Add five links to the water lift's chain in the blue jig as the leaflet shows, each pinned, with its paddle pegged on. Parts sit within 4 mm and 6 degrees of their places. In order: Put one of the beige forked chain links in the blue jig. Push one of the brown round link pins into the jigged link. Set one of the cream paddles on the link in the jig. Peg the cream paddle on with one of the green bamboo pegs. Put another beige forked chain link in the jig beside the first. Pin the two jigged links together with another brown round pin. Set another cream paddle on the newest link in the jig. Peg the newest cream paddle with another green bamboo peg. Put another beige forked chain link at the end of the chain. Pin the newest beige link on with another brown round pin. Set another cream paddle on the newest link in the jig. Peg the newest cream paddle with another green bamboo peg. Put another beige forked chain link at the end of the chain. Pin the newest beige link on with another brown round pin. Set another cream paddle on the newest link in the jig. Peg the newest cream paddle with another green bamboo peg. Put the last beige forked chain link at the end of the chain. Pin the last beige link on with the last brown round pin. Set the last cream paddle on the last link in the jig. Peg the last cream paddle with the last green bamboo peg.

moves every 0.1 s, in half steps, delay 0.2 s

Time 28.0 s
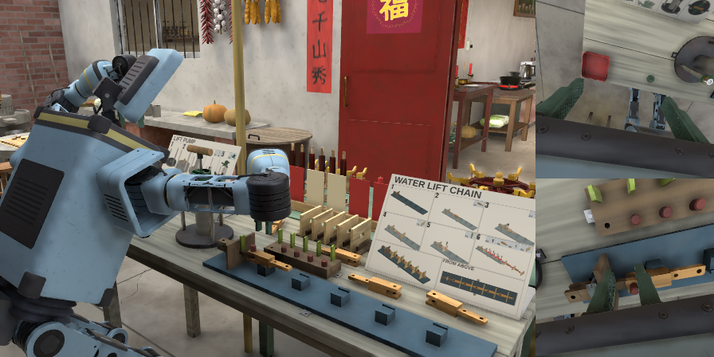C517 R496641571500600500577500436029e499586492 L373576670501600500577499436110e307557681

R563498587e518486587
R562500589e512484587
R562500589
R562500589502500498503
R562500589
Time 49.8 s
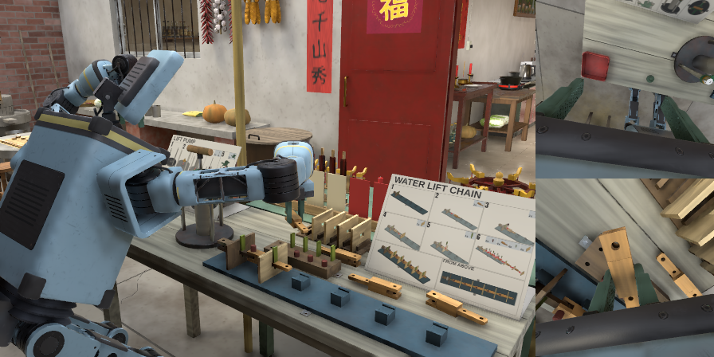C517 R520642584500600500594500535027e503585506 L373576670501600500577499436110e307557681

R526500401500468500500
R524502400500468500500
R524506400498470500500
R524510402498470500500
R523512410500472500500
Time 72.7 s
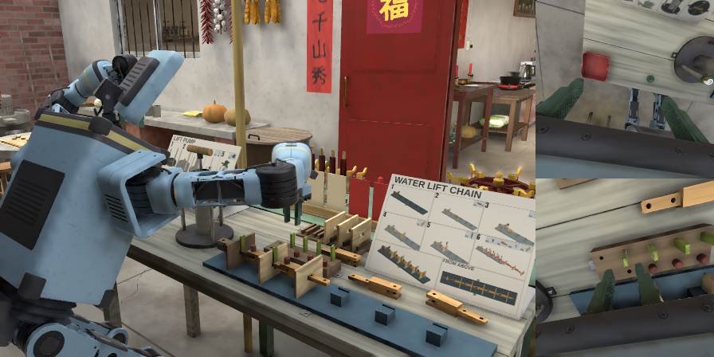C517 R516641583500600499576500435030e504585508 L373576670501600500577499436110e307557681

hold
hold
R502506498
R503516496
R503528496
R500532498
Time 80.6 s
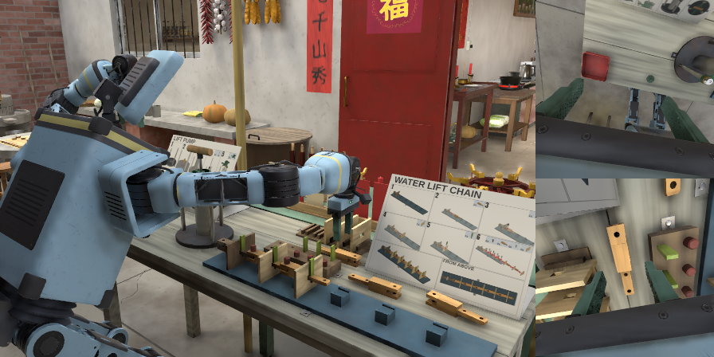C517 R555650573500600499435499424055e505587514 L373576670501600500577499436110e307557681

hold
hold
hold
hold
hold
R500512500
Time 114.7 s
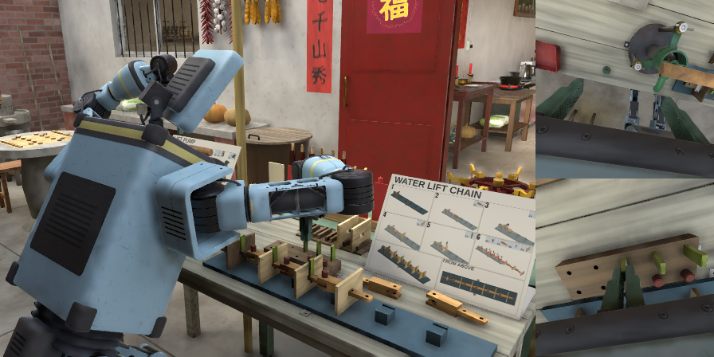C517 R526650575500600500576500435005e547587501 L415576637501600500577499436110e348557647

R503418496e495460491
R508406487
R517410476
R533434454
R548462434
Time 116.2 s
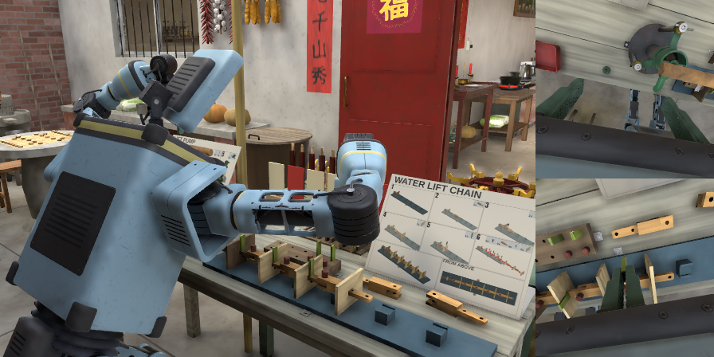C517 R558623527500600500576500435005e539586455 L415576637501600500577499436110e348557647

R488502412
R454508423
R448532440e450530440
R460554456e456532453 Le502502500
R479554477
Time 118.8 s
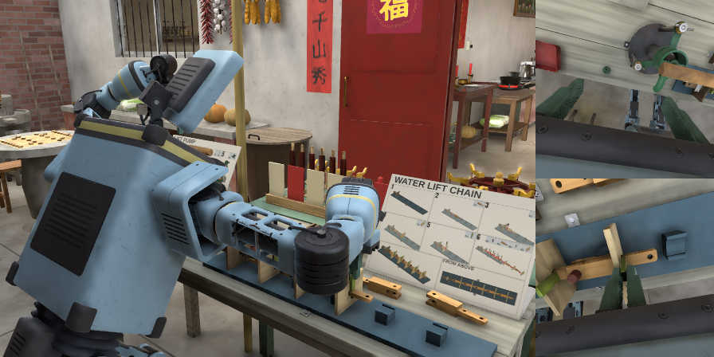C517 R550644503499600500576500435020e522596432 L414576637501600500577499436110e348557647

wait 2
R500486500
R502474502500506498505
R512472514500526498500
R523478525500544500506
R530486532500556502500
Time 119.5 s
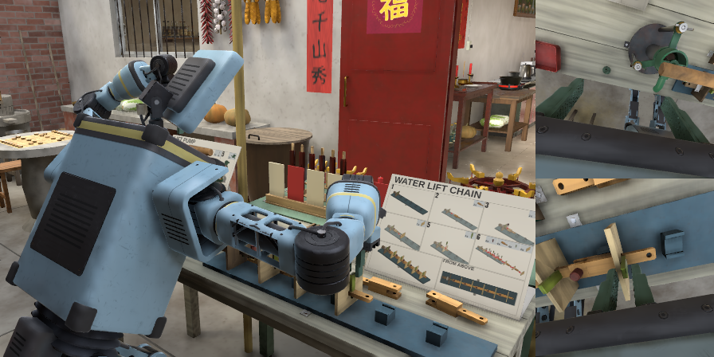C517 R550640504500600500573500431025e523595433 L414576636501600500577499436110e348557647

R532492533500560500505
R532496531500560500500
R532496531500560500506
R532498533500560500500
R532502533500560498505
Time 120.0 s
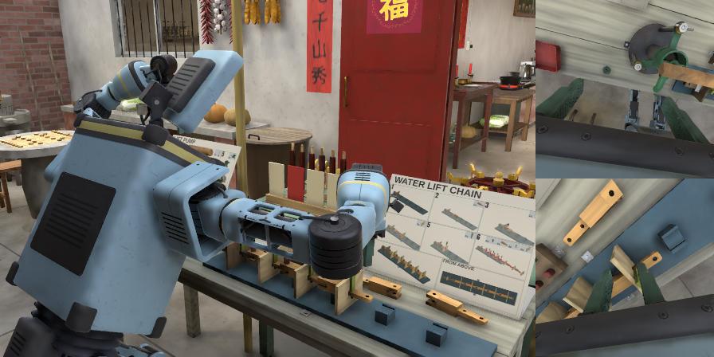C517 R558637512500600500526500404041e531592443 L414576637501600500577499436110e348557647

R532506533500560498500
R530510532500560500506
R532518533500560500500e520488533 Le498500500
R532528531500558498503
R528546528500552498500
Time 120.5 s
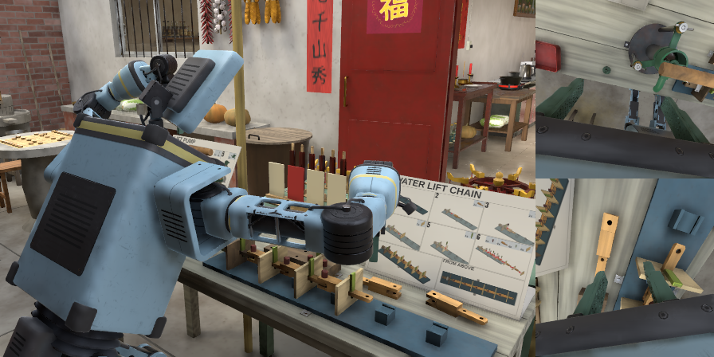C517 R566638520500600500475500403052e536590450 L414576637501600500577499436110e348557647

R521564523500544500500
R514554514502526500500
R505538505502510498500
R500518500500502498500
hold
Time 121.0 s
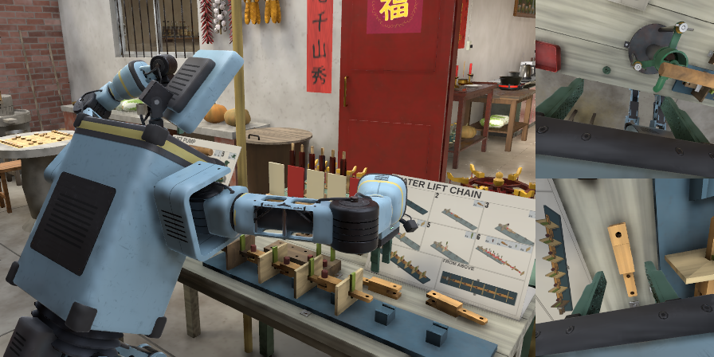C517 R573652527500600500436500423055e540590458 L415576637501600500577499436110e348557647

R500500500
hold
R500502500
R500512500
R500526500
R500542498
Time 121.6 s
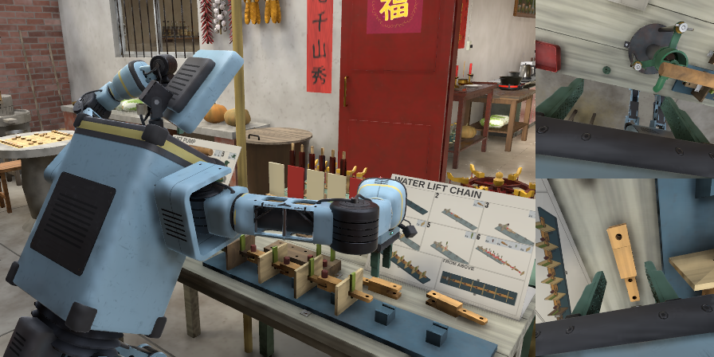C517 R573654527500600500436500424055e540591458 L414576637501600500577499436110e348557647

R498550498
R498542500
R500528500
hold
R500504500
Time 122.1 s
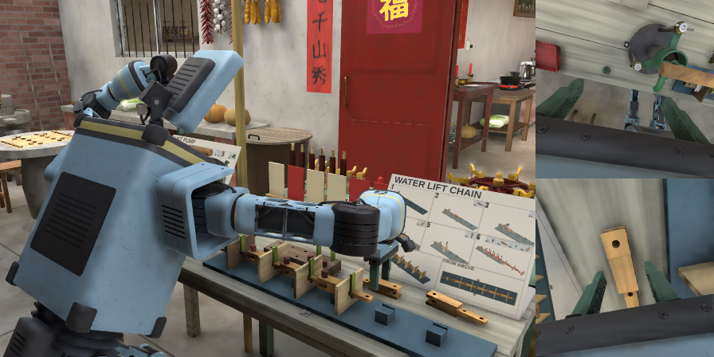C517 R573665527500600500436500423055e541593459 L415576637501600500577499436110e348557647

hold
R500500500500500500460
R500498500500500500460
R500498500500500500460
R500500500500500500460
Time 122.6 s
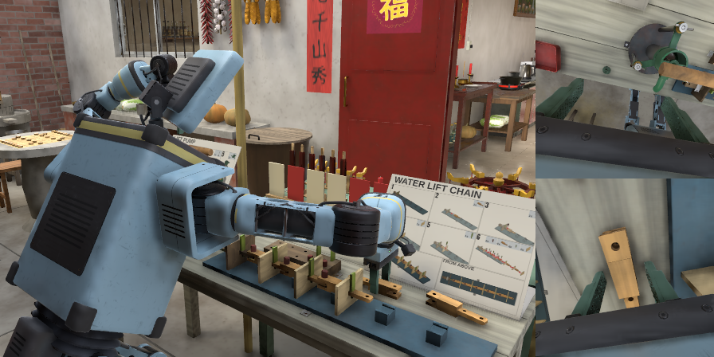C517 R573666527500600500436500423041e541593459 L414576637501600500577499436110e348557647

hold
hold
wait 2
R500484500
R500466500500496500500
R501438496500484500500
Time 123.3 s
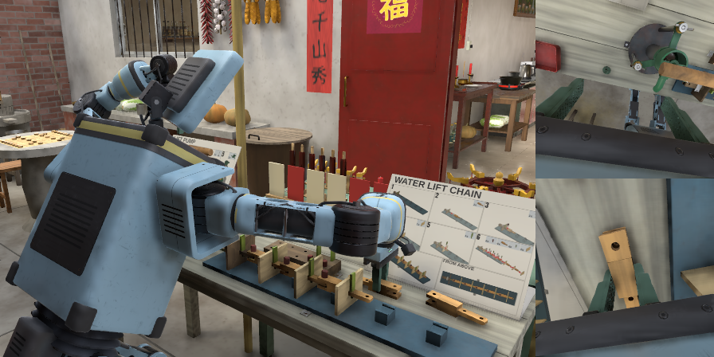C517 R573664527500600500436500423027e541593459 L415576637501600500577499436110e348557647

R501418490500472500500
R504420484500456500500e494482485
R505436480500442502500
R505454480500436500500
R505468478500436500500
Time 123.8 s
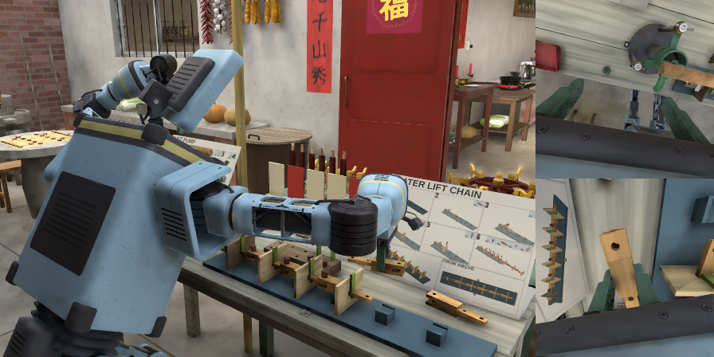C517 R574645524500600501465501406027e539589455 L414575636501600500577499436110e348557647

R505476478500438500500
R505482478498438500500
R505486480498436500500
R505490478500436500500
R505492478500436500500
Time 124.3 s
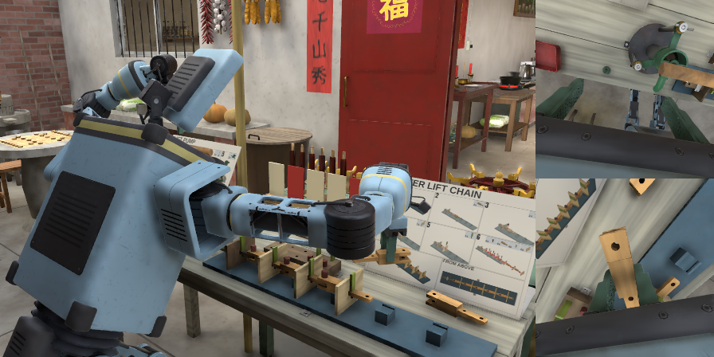C517 R575639518500600500525500403027e537589452 L414576637501600500577499436110e348557647

R505494478500436500500
R505498478500436500500
R505500480500438500500
R505500480500436500500
R505500478500436500500
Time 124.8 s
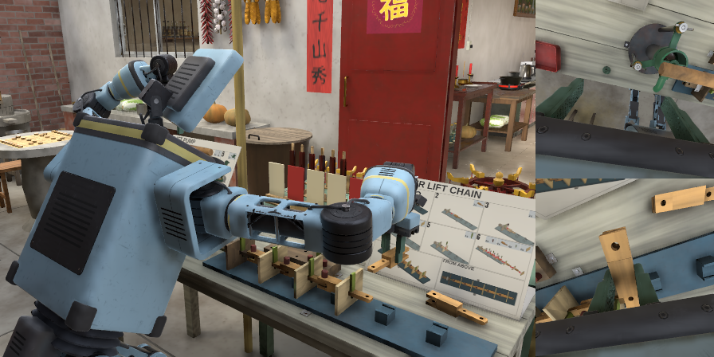C517 R576638513500600500572500431027e535590449 L414576637501600500577499436110e348557647

R505500478500436500500
R505500480500436500500
R505502480500438500500
R505504478500436498500
R505504478500436498500
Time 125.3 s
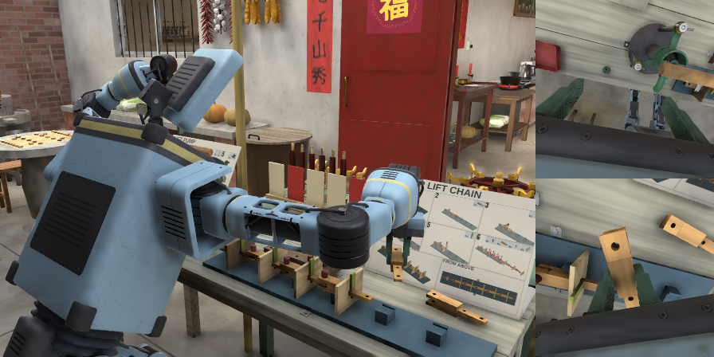C517 R578638507500600500599500485027e533591446 L414576637501600500577499436110e348557647

R505506478500436500500
R505508478500436500500e493508491
R505510478500436500500e493510491
R505514480500438500500e493510491 Le502502502
R504520482500444500500
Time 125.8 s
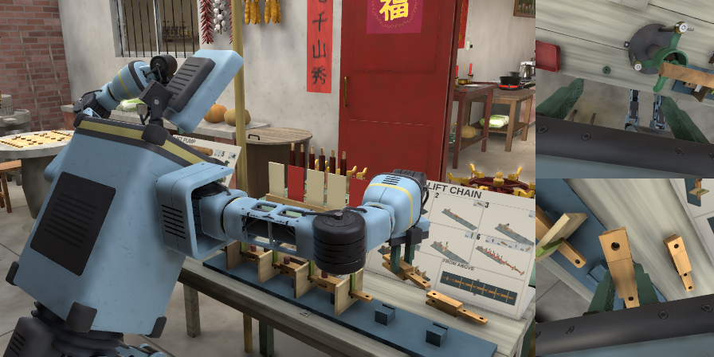C517 R579640501500600500590500545027e531592442 L415576637501600500577499436110e348557647

R504526486500456498500
R501526490500474500500
R501514496
R500504498500498500500
hold
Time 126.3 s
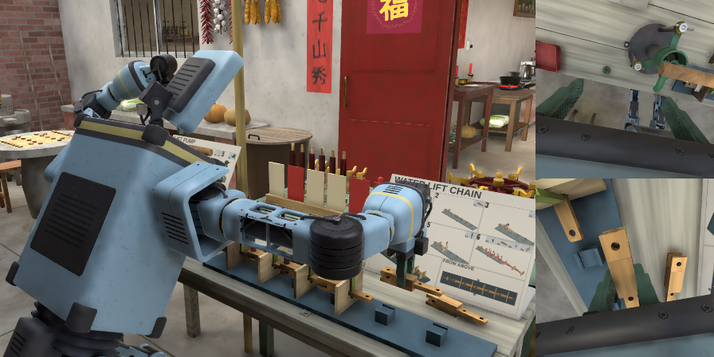C517 R580646497500600500566500576027e529593440 L415576637501600500577499436110e348558647

hold
R493504491
R485508476
R474514454
R466522441500498500500
R471532449e457516462
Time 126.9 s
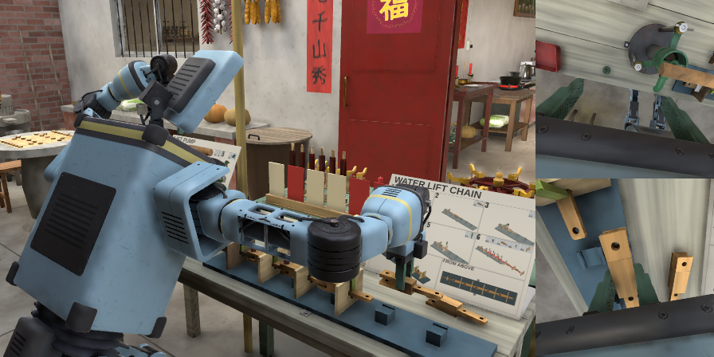C517 R578647494500600500566500576027e525595435 L415576637501600500577499436110e348558647

R480536469e475512478
R489530488e487508490
R492522499
R491510507
R488502512
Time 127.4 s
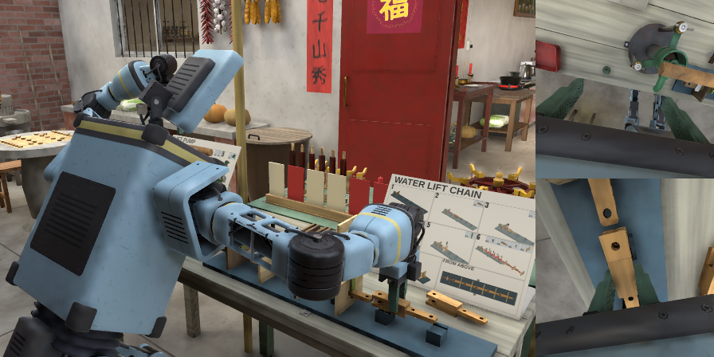C517 R572654484500600500565500576027e518597429 L415576636501600500577499436110e348557647

R484500516
R481500518
R481500518
R484500514
R491500509
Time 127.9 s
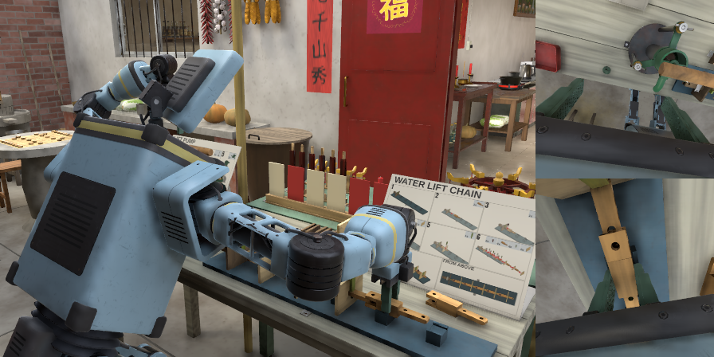C517 R567656488500600500565500576027e518597429 L414576636501600500577499436110e348557647

hold
hold
hold
R500502500500500500513
hold
hold
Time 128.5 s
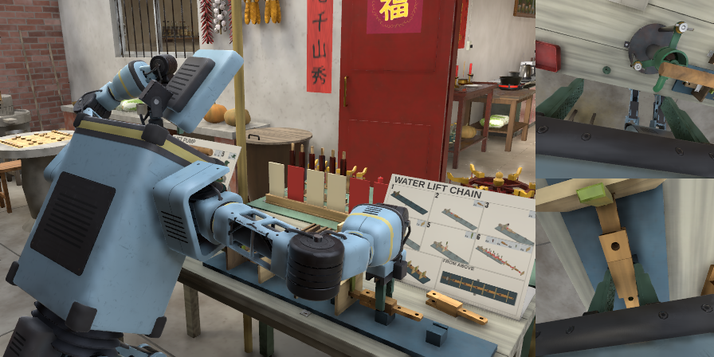C517 R566656489500600500565500576029e518597429 L414576637501600500577499436110e348557647

R500500500
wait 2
R500484500
R500466502
R492444515500504500500
R484430530500510500500
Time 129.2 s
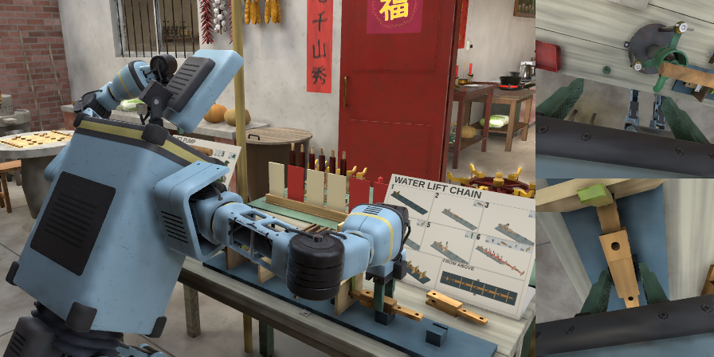C517 R566653489500600500565500576040e518597429 L415576637501600500577499436110e348557647

R472438553500518500500
R461456573500524500500
R456472585500526502500
R453482588500528502500
R451492590500528500500
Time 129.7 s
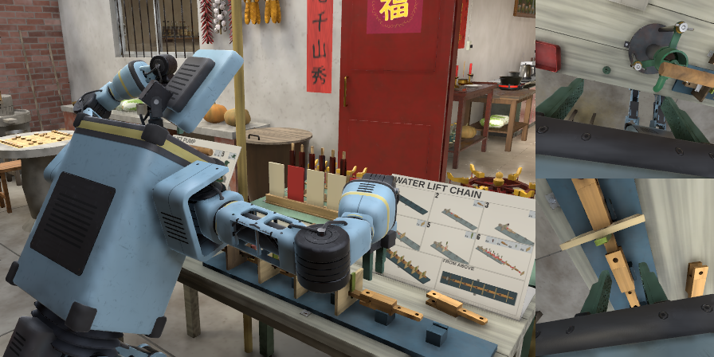C517 R559639503500600500576500565040e526593436 L414576636501600500577499436110e348557647

R451498590500530500497
R453498590500530500500
R453500588500528500500e542478573 Le502500500
R453504590502528500500e539476580
R453506588502530500500e535478584
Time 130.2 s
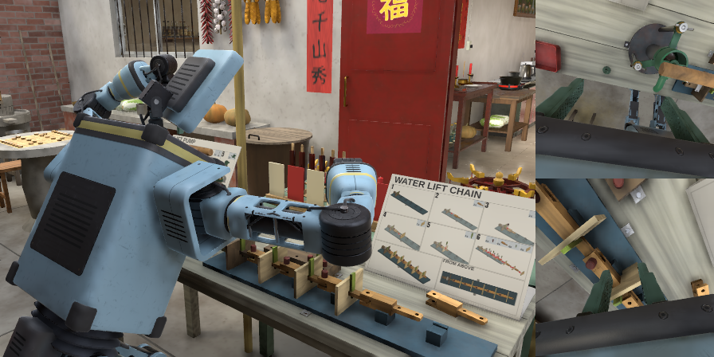C517 R547637525500600499590500544037e536590450 L414576637501600500577499436110e348557647

R453516588500530502500e532482589
R456524587500528500500
R459540575500524500500
R467550562502520500500
R481548538502512500500
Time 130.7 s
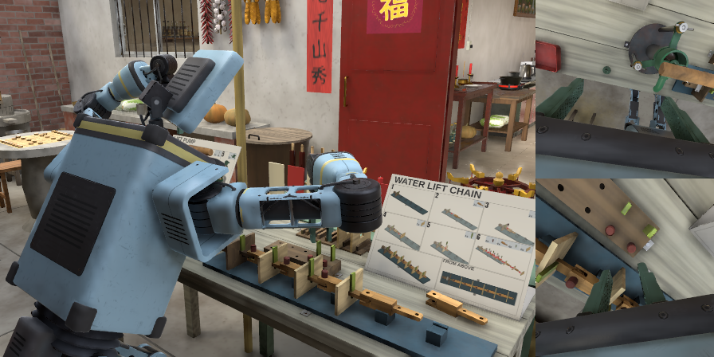C517 R532641552500600499599500516037e546585479 L414576637501600500577500436110e348558647

R492536515502506500500
R500520502
hold
hold
hold
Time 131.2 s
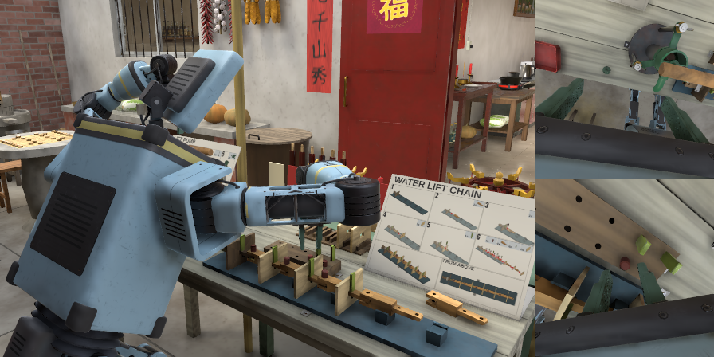C517 R529651559500600500600500508037e547587485 L415576636501600500577499436110e348558647

R500508500
R500518500
R498530500
R498536500e501508504
R500530500e499504504
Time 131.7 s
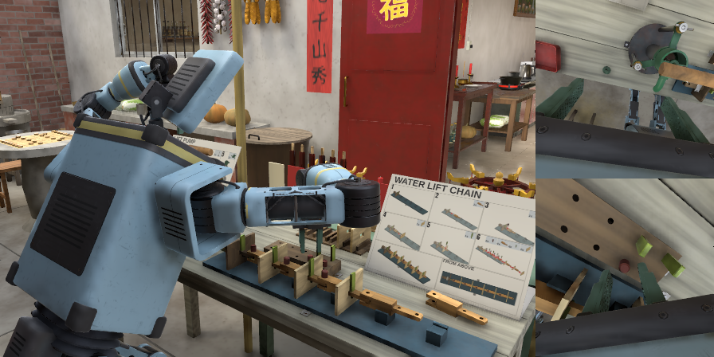C517 R528655559500600500600500508037e547589485 L414576637501600500577499436110e348558647

R500520500
hold
R500506498
hold
R500500500500500500463
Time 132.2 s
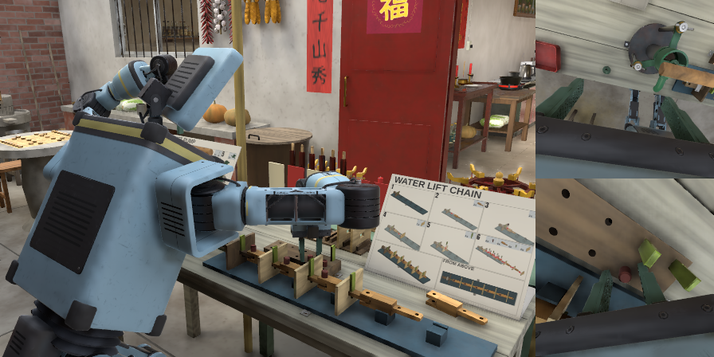C517 R528660558500600500600500508037e547590485 L414576637501600500577499436110e348557647

hold
hold
hold
hold
hold
hold
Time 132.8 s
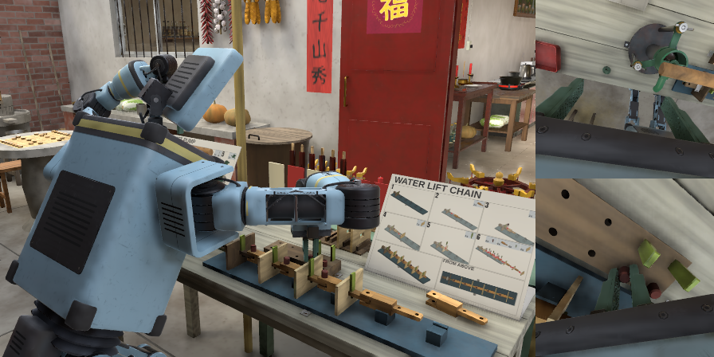C517 R528660558500600500600500508015e547590485 L414576637501600500577499436110e348557647

hold
R500484500
R500464500
R500436498
R503414496500502500500
R506402485500506500500
R512404469498510500500e493464467 Le502500500
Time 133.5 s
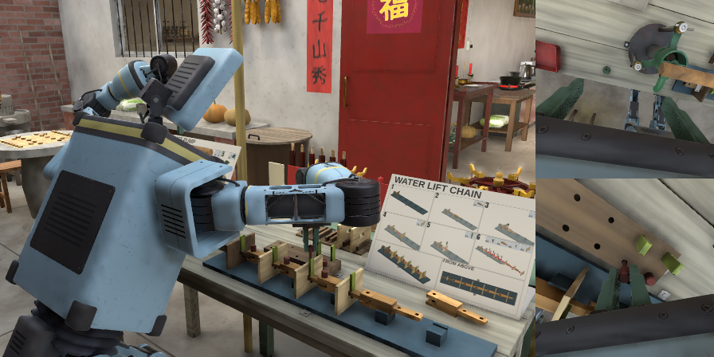C517 R529646558500600501600500508015e547586483 L414576637501600500577499436110e348557647

R523422449498518502500
R532444430500526502500
R538470414500530500500
R543490407500532500500
R546498405500534500500
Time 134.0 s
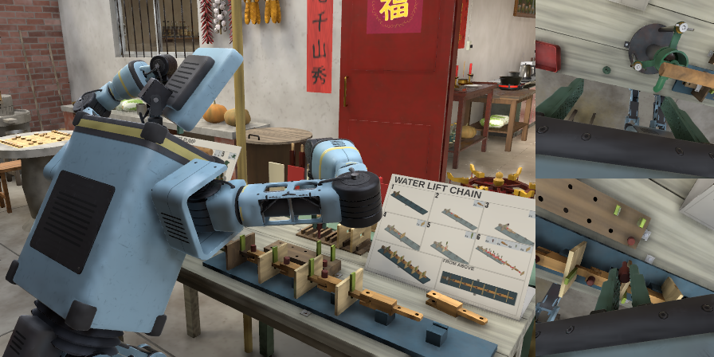C517 R536628542500600500599500488015e543582466 L414576637501600500577499436110e348557647

R546500405498536500500
R544502405498536500500
R544502405500534500500
R544504405500534500500
R541512409498532500500
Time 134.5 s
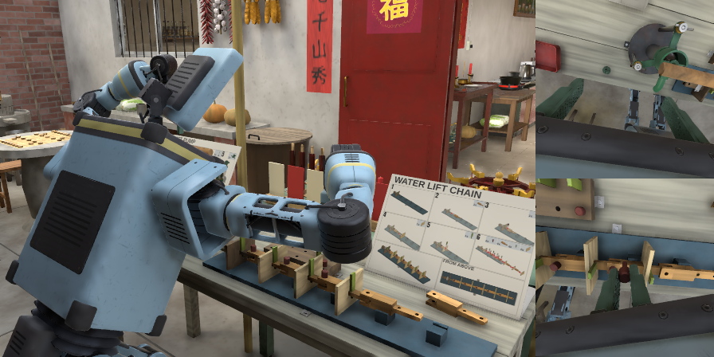C517 R548628516500600501590501456015e531590443 L414576637501600500577499436110e348557647

R537532420498528500500e456526453 Le500500500
R531550436500524500500e463526464
R519550462500514500500
R506540485498506500500
R500520498
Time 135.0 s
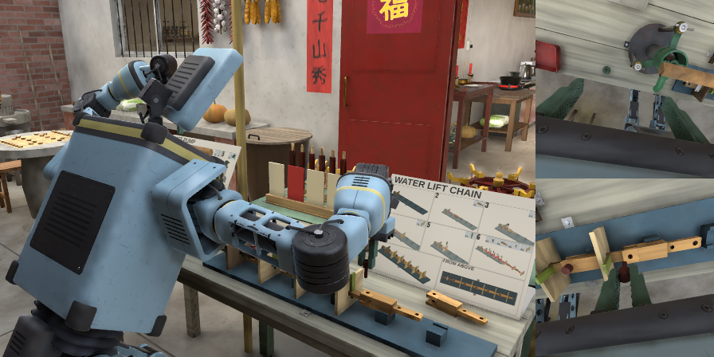C517 R557637497499600500577501436015e520595431 L415576636501600500577499436110e348557647

hold
R500500500
hold
R500502500
R502508500
R502516498
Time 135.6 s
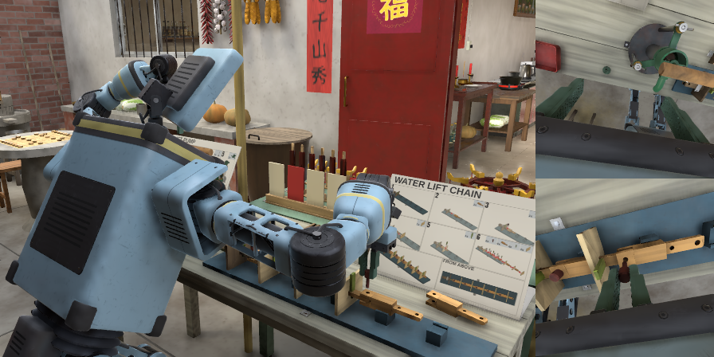C517 R557640496500600500576500435015e520595430 L414576636501600500577499436110e348557647

R502518498
R500518500
R500516500
R500512502
R498512502
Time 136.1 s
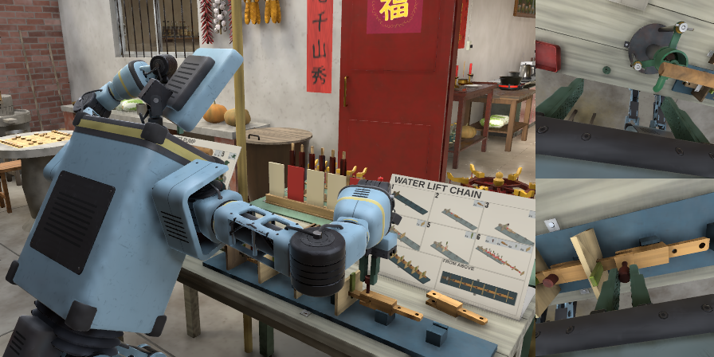C517 R558644496500600500576500435015e520595430 L414576637501600500577499436110e348557647

R498512502
R500516500
R500520500
R500520500
R500516500
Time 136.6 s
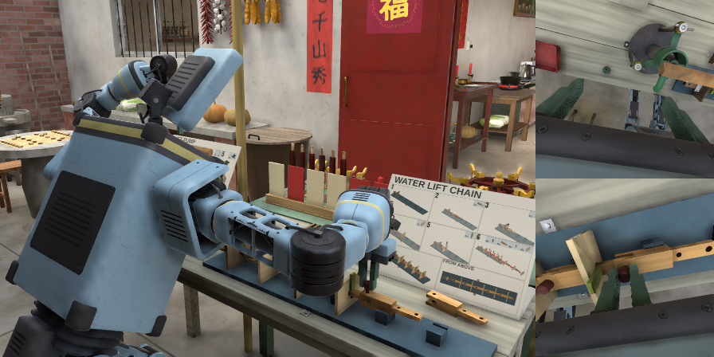C517 R557648496500600500576500435015e519595430 L414576637501600500577499436110e348557647

R500508500
hold
hold
hold
hold
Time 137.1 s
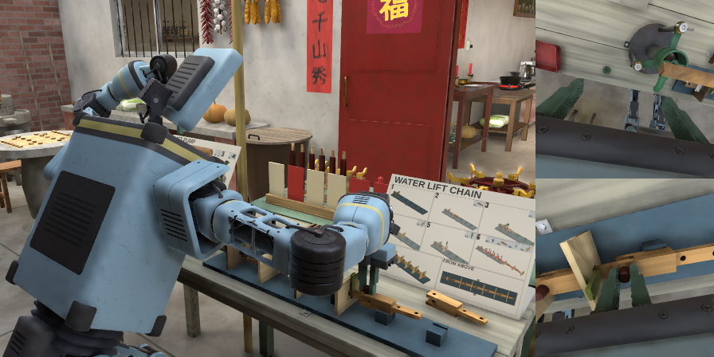C517 R557650496500600500576500435015e519595430 L414576637501600500577499436110e348557647

hold
hold
R500502500500500500514
hold
hold
hold
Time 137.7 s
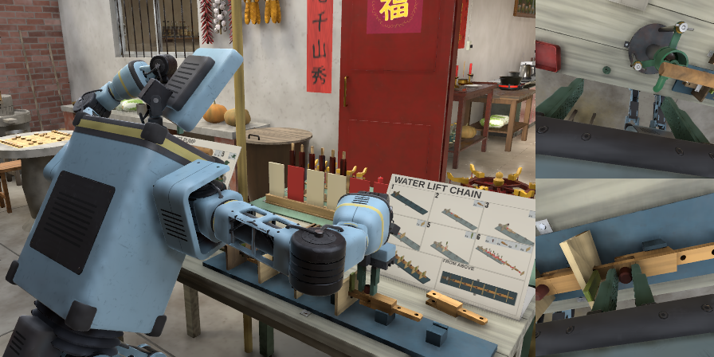C517 R557651496500600500576500435029e519595430 L414576637501600500577499436110e348557647

hold
hold
R500484500
R500466502
R500440512e511502512
R502424529e525496522
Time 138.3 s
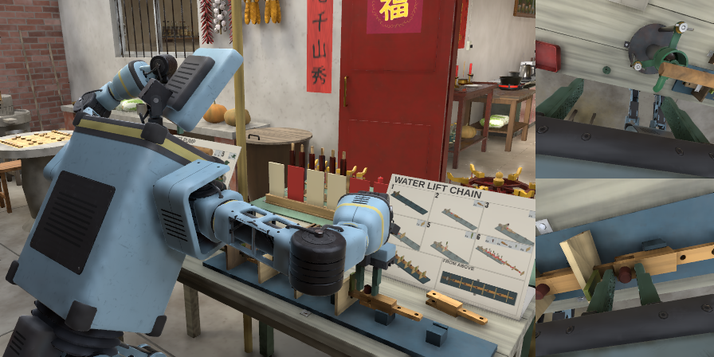C517 R557649496500600500576500435029e519595430 L415576637501600500577499436110e348557647

R504440559e545482543
R506466586
R508484602
R506496604
R506500604
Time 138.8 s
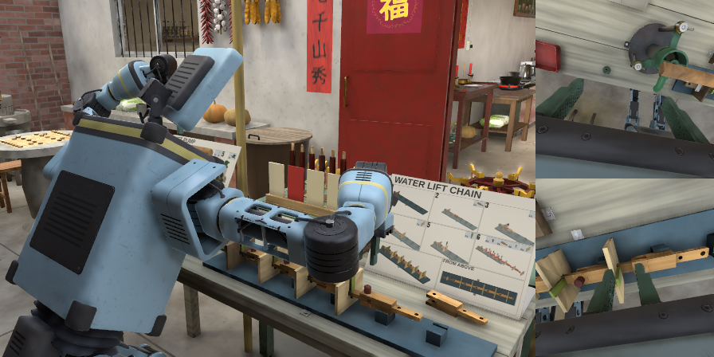C517 R559634512500600500576500435029e532590444 L414576637501600500577499436110e348557647

R508500604
R506500604e538474592
R505500606
R508498604
R506500604502502498503
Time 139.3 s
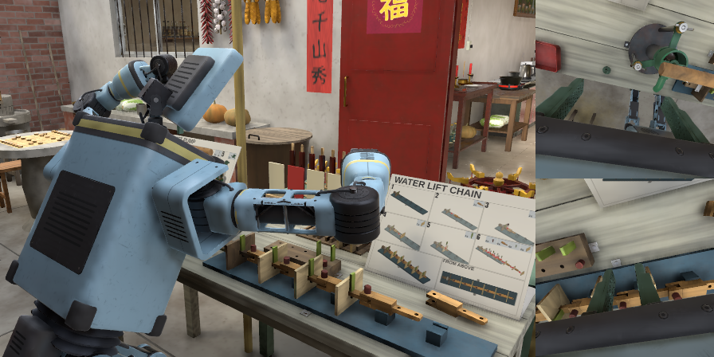C517 R560634538499600499576500435029e542585464 L415576637501600500577500436110e348557647

R506500604
R508500604e506486600
R508500604e500488603
R506498604e493492606
R506500604e485498605
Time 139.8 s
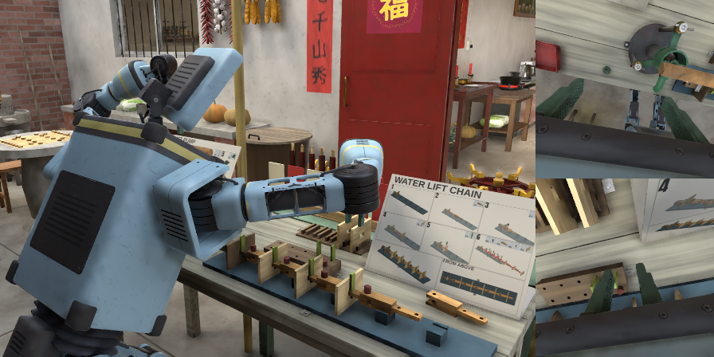C517 R562634570500600500576500435032e547580497 L415575636501600500577500436110e348557647

R508500602e479500610
R507510598e469504605
R506518590
R506526559
R505528525
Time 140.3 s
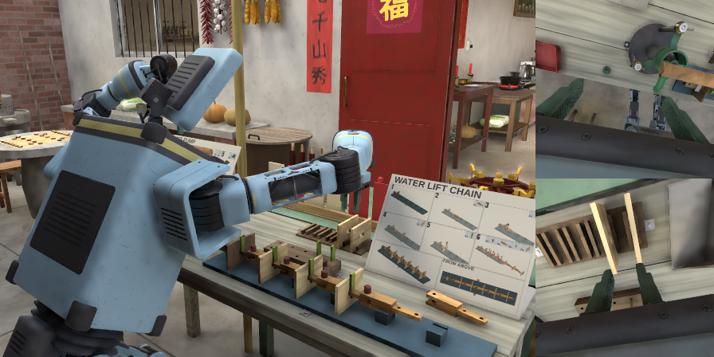C517 R563635595499600500576501435032e542580521 L414575637501600500577499436110e348557647

R503518506
hold
hold
hold
R502512498
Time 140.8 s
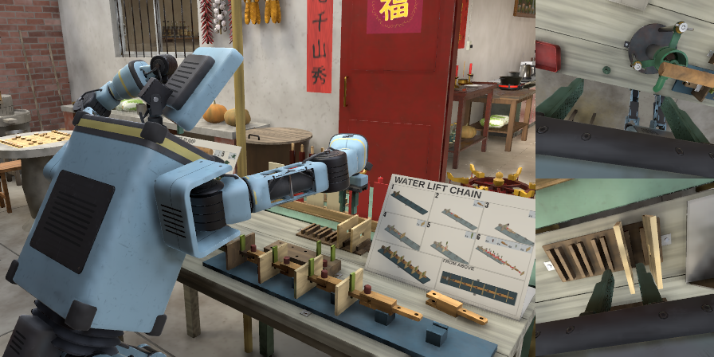C517 R564640604500600500576500435032e538583531 L415576636501600500577499436110e348557647

R503526496
R501540496
R500548498
R500540500
R500526500
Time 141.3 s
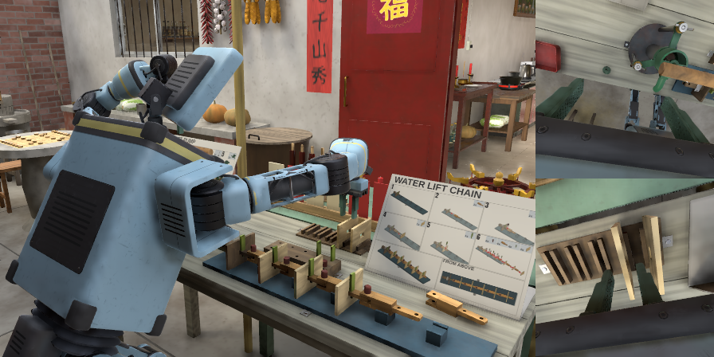C517 R564647603500600500576500435032e538587531 L414576637501600500577499436110e348557647

R500512500
hold
hold
R500500500500500500468
hold
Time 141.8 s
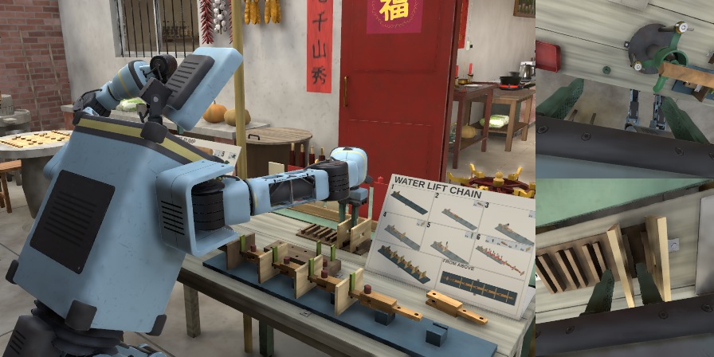C517 R564652603500600500576500435032e538589531 L414576637501600500577499436110e348557647

hold
hold
hold
hold
R500484500
R500462500
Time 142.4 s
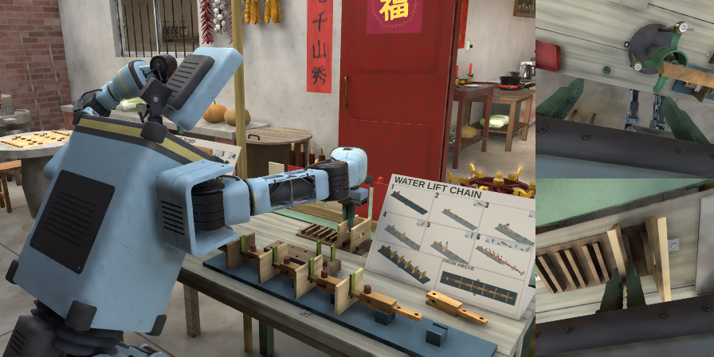C517 R564652603500600500576500435007e538589531 L414576637501600500577499436110e348557647

R499432496
R498412486e504450482
R497408465
R492418442
R489446420
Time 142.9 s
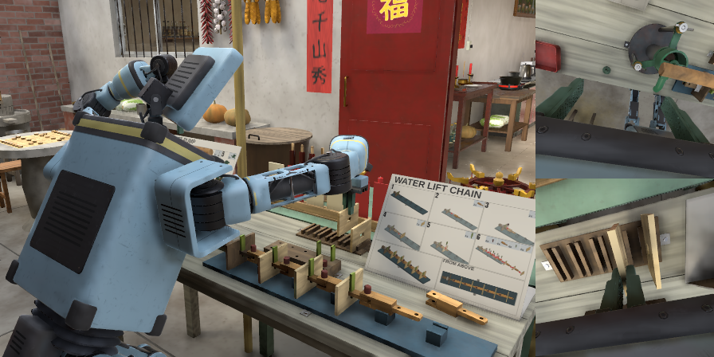C517 R564636601500600501576500435007e540580526 L414576637501600500577499436110e348557647

R487474403
R487492393498500502500e521496390
R487498391e513498389
R489500393
R491502392
